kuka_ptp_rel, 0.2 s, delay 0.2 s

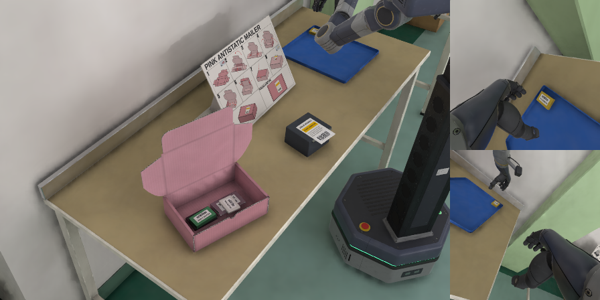R joints 73 34 -68 119 53 -78 -14, 449 -189 172, 17 12 -98, 80 56 21, 72, tips 15 3 124, 21 91 126, 4 90 125, -12 90 122, -28 91 109. L joints 27 50 -58 86 7 -93 45, 589 206 132, -2 17 -99, -95 -32 -3, 80, tips 15 1 125, 21 -94 126, 4 -94 125, -13 -95 122, -27 -93 108. Torso joints 596. Base. Camera -1269 1103 1241, 70 -17 -69, -23 -97 1

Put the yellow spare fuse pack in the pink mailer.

R: PTP_REL {A1 0.06, A2 -0.02, A3 -0.01, A4 0.17, A5 -0.01, A6 -0.09, A7 0.08}
R: GRIP(72.4)
L: PTP_REL {A1 -6.34, A2 2.12, A3 1.52, A4 -13.82, A5 -1.46, A6 2.77, A7 6.18}
L: GRIP(80.2)
